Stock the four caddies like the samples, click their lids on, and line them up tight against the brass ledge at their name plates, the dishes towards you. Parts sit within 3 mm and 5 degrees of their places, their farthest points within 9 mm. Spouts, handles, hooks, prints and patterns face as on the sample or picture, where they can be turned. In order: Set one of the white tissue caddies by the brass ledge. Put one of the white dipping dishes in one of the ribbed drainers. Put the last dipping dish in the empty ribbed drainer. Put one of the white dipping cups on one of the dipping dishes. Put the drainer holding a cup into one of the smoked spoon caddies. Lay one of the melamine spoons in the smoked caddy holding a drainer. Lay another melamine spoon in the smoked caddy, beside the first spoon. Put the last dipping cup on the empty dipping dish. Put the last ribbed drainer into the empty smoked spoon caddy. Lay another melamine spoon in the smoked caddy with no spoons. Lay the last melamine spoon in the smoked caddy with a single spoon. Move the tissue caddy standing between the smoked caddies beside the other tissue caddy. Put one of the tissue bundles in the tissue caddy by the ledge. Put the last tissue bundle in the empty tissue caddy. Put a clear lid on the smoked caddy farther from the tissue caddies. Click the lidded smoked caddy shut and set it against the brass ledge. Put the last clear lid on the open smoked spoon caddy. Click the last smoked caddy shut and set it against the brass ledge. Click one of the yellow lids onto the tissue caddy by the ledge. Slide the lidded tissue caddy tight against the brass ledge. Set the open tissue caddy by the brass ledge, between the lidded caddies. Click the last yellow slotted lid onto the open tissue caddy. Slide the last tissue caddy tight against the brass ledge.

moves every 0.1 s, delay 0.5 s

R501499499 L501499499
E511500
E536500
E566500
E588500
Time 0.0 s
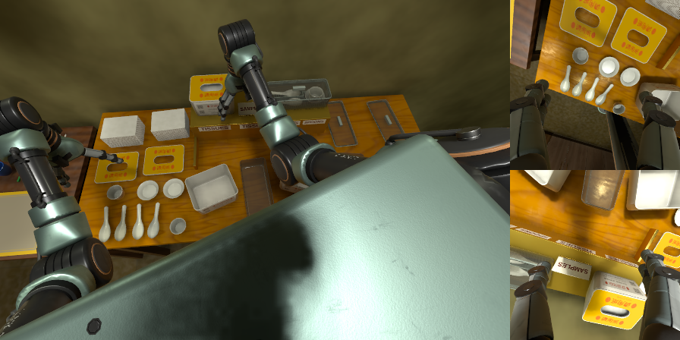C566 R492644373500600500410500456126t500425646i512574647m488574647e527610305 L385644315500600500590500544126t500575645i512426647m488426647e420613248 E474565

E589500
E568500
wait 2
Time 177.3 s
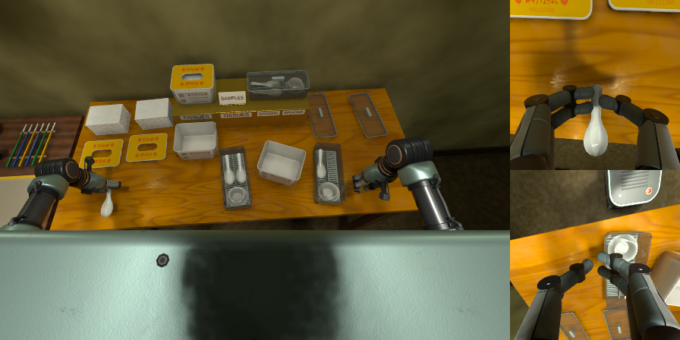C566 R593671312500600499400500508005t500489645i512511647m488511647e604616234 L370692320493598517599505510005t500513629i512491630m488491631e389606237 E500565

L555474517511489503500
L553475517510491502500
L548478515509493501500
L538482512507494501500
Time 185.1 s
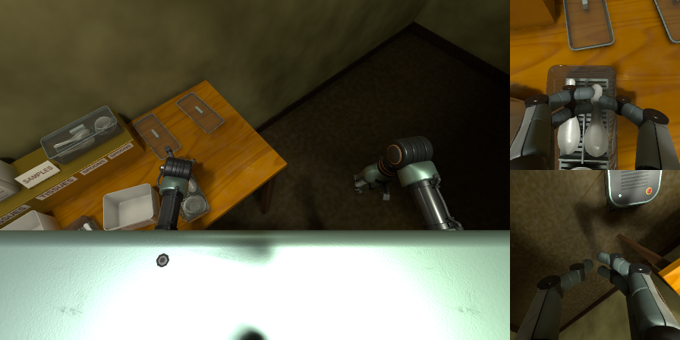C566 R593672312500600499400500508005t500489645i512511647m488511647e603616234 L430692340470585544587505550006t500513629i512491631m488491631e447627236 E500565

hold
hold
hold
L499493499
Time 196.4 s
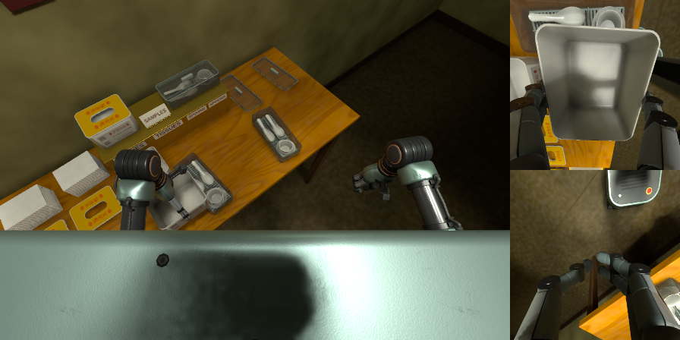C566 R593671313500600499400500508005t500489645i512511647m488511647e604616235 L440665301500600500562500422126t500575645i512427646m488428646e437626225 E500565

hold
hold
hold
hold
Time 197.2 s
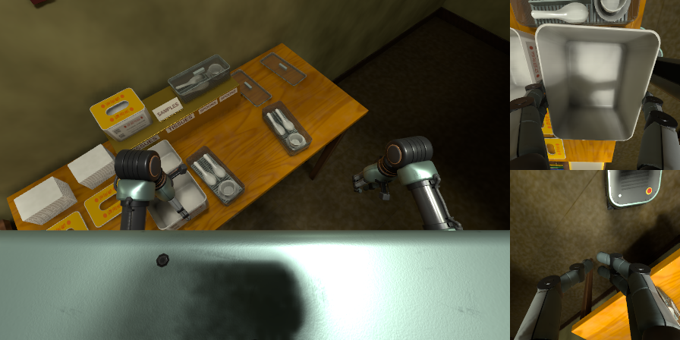C566 R593672312500600499400500508005t500489645i512511647m488511647e602616234 L440665301500600499562500422126t500575645i512427646m488428646e436626224 E500565

L499531499
L499523498501500499500
L499511498
hold
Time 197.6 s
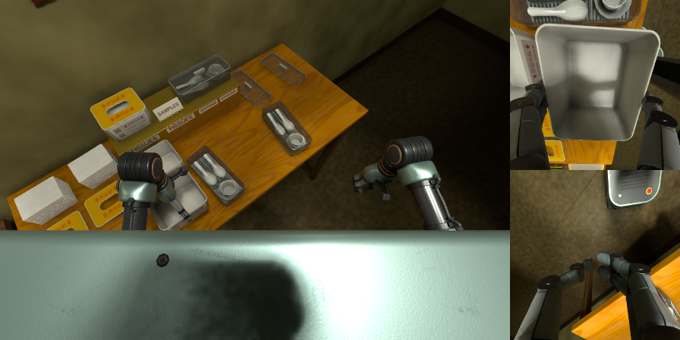C566 R593671313500600499400500508005t500489645i512511647m488511647e603616234 L440669301500600499562500422126t500575645i512427646m488428646e437626223 E500565

Lt500486505m500512504
hold
hold
hold
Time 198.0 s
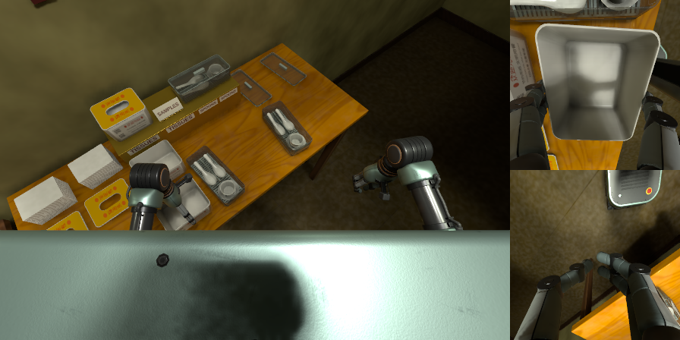C566 R593672312500600499400500508005t500489645i512511647m488511647e603616234 L440682301501600500563499422126t500575645i512427646m488428646e437625221 E500565

hold
hold
hold
L500503500
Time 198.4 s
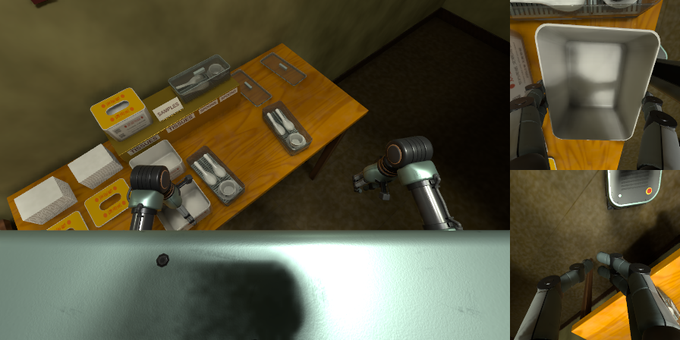C566 R593672313500600499400500508005t500489645i512511647m488511647e603616234 L440683301501600500563499422126t500575645i512427646m488427646e437625221 E500565

L500507500499500500500t500489504i500506502m500509503
L500508500t500497501i500502501m500503501
L499507499t500501500i500499500m500499500
Lt500502499i500498499m500498500
Lt500503498i500497498m500497499
Lt500503498i500496498m500496499
Lt500503498
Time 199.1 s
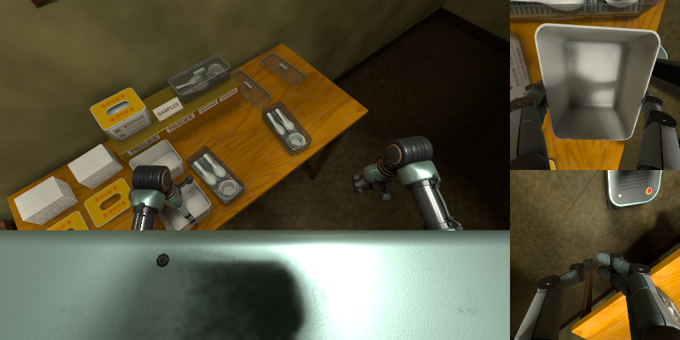C566 R593672313500600499400500508005t500489645i512511647m488511647e603616234 L440685301501600499563499422126t500576645i512427646m488427646e437625222 E500565

Lt500501499m500497498
Lm500499499
hold
hold
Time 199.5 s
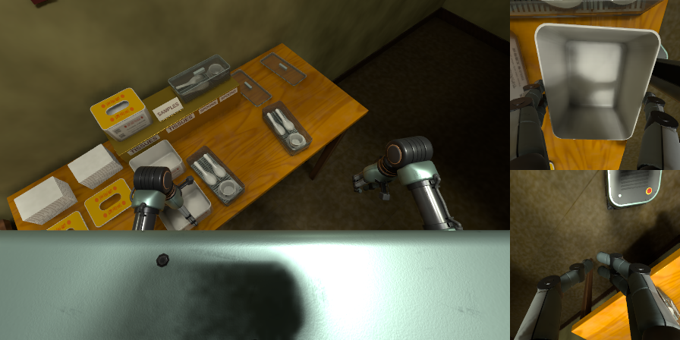C566 R593672312500600499400500508005t500489645i512511647m488511647e603616234 L440687301501600499563499422126t500579644i512424645m488424646e437625222 E500565

hold
L500495499
L500488499
L500480499
L499476499t500494503i500505502m500505502
L499478499t500487503i500512502m500513502
L500484499i500512502m500512502
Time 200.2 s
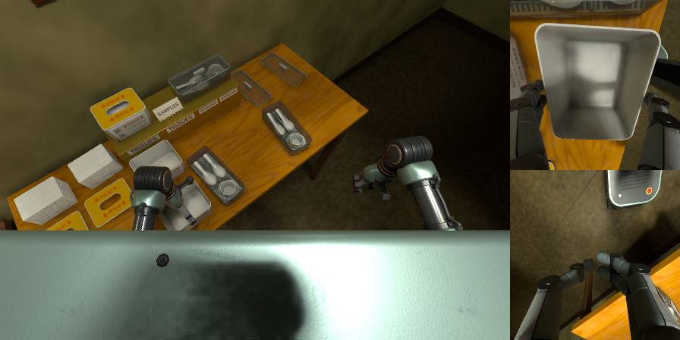C566 R593672313500600499400500508005t500489645i512511647m488511647e603616234 L440687301501600499563499422126t500580642i512421644m488421644e437625222 E500565

L500491499t500492501
Lt500498500i500503500m500503500
Lt500499500
Lt500501501i500503501m500503501
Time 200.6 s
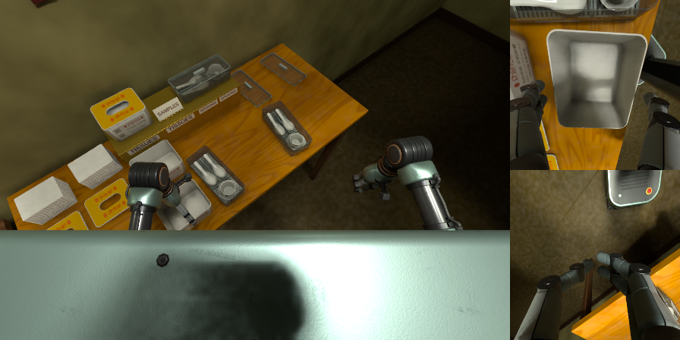C566 R593672313500600499400500508005t500489645i512511647m488511647e603616234 L440680301501600500563499422126t500579643i512422644m488422644e436625222 E500565

Lt500499500i500501500m500500501 B500501500
B502508500
Li500499500m500499500 B505522500
B508538500
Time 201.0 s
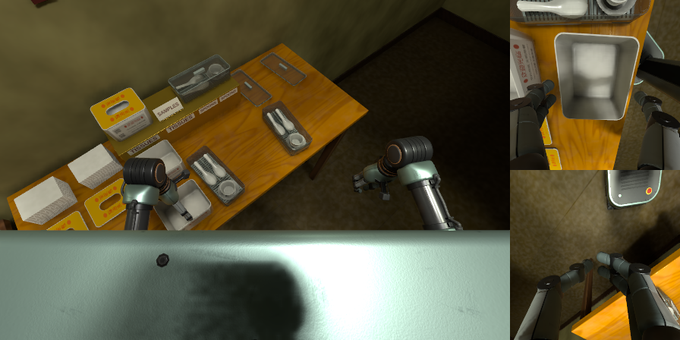C566 R593672313500600499400500508005t500489645i512511647m488511647e603616234 L440675301501600499563499422116t500567645i512434646m488434646e436625222 E500565

B509550500
B510554500
B510553500
B508544500
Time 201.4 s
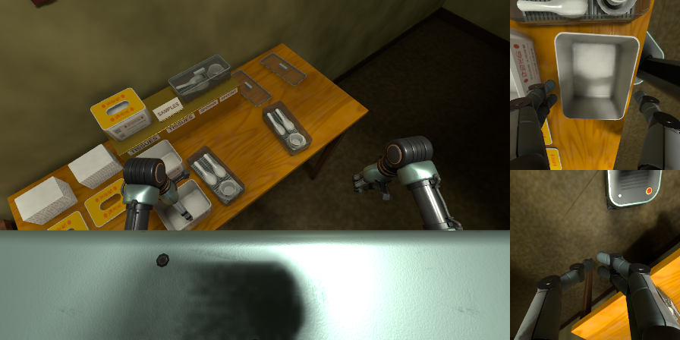C566 R592672313500600499400500508005t500489645i512511647m488511647e602616234 L439675301501600499563499422115t500567646i512436647m488435647e435625223 E500565

B506531500
B503513500
hold
hold
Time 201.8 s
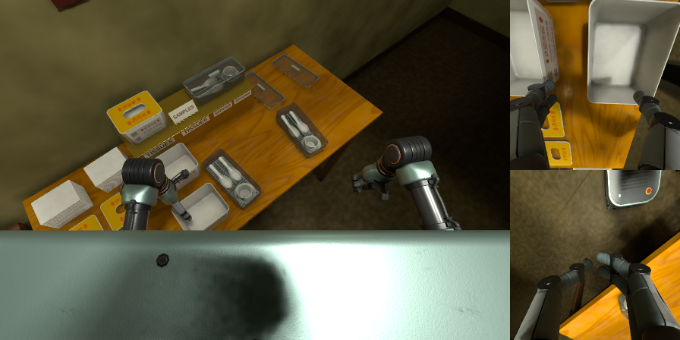C566 R592671312500600499400500508005t500489645i512511647m488511647e602616234 L439676301501600499563499422115t500566645i512434647m488435647e434625222 E500565

hold
hold
hold
hold
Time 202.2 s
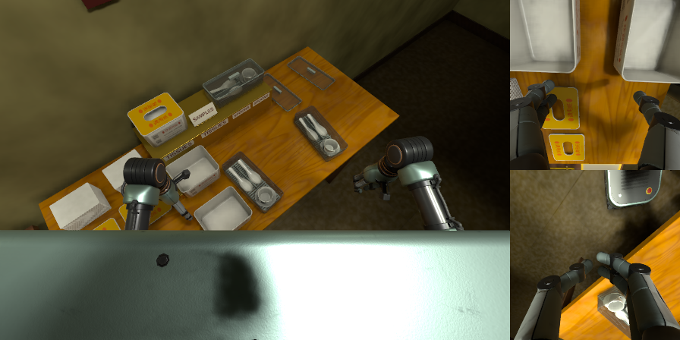C566 R595671312501600499400501508005t500489645i512511647m488511647e606616233 L441676301502600499563498422115t500566645i512434647m488434647e440625222 E500565

hold
hold
hold
L491499499
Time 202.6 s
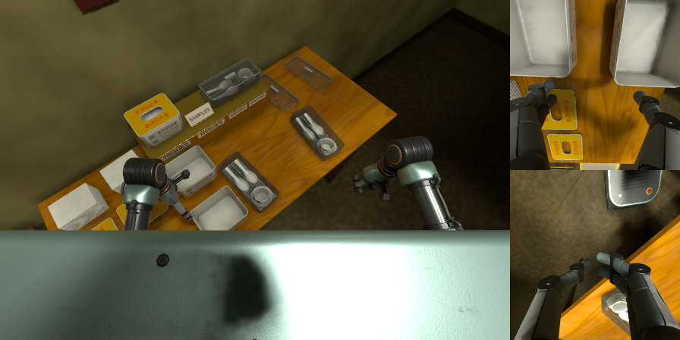C566 R592672313499600499400500508005t500489645i512511647m488511647e601616234 L439675301501600499563499422115t500566645i512434647m488434647e434625223 E500565

L477500499
L461502500
L450502500
L442502499500499500500
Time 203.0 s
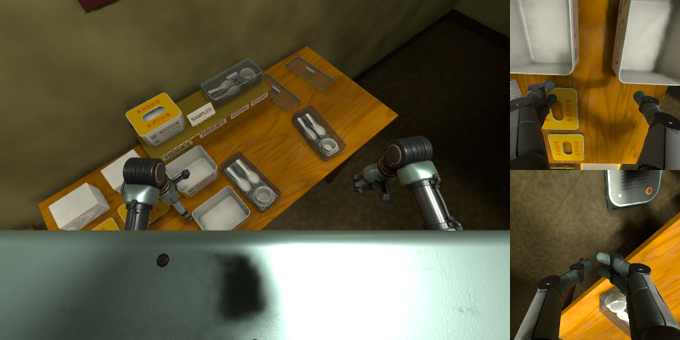C566 R593671312500600499400500508005t500489645i512511647m488511647e603616234 L440676301501600499563499422115t500566645i512434647m488434647e436625222 E500565

L438501499
L439501500
L438501500
L438501500501499501500
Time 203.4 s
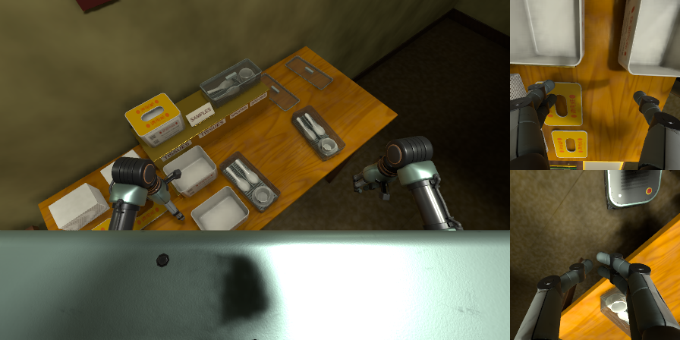C566 R593672313500600499400500508005t500489645i512511647m488511647e602616234 L431676301501600499563499422115t500566645i512434647m488435647e422623223 E500565

L439501500
L439501500
L439501499
L438501499500499500500
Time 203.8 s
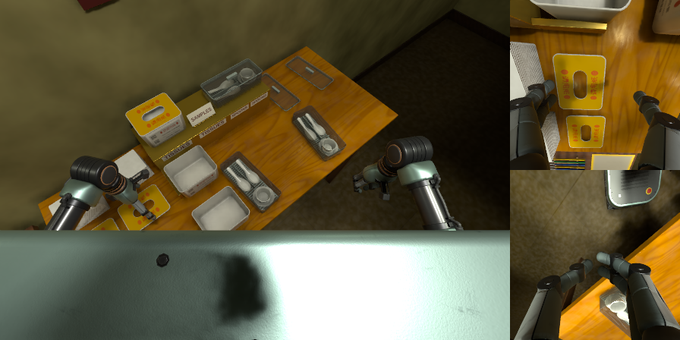C566 R593671313500600499400500508005t500489645i512511647m488511647e603616234 L406677302501600499564499423115t500566645i512434647m488434647e392607225 E500565

L441502500
L444503500501499501500
L450505500
L464508499
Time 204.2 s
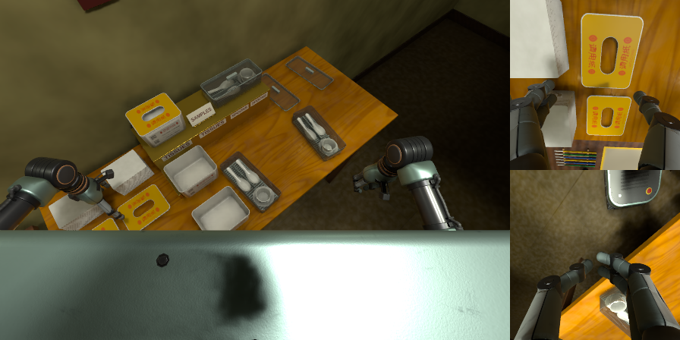C566 R593671313500600499400500508005t500489645i512511647m488511647e603616234 L380678302501600500564499424115t500566645i512434647m488434647e376590228 E500565

L478509499
L490506498
hold
hold
